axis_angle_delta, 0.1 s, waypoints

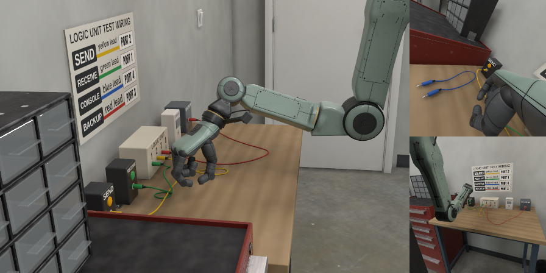R 443 323 915, -9 13 -99, 48 88 7, 5, tips 22 39 129, 24 73 130, 8 52 89, -13 48 80. Base. Camera -229 1215 1438, 55 -77 -33, -82 -57 -4

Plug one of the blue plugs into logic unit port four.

position: -2.1 2.0 -0.1; rotation: -0.05 0.06 1.00 17.1; gripper: 0.5; thumb: 0.0 0.0 0.0; index: -0.1 0.0 0.0; middle: 0.0 0.0 0.0; ring: 0.0 0.0 0.0
base: 0.0 0.0 0.0
